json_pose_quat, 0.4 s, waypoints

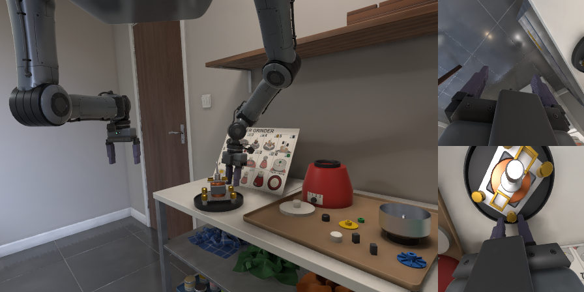R 452 -172 69, -8 12 -99, 64 77 4, 29. L 381 234 189, 0 0 -100, -15 -99 0, 94. Base. Camera -559 -178 365, 99 5 -14, 5 -100 -5
{"right": {"position": [0.452, -0.172, 0.069], "rotation": [0.057, -0.338, -0.939, -0.041], "gripper": 0.029}, "left": {"position": [0.381, 0.234, 0.189], "rotation": [0.000, 0.997, -0.077, -0.001], "gripper": 0.094}, "base": [0.000, 0.000, 0.000]}

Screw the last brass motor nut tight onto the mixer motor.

{"right": {"position": [0.453, -0.172, 0.070], "rotation": [0.030, 0.122, -0.990, -0.063]}}
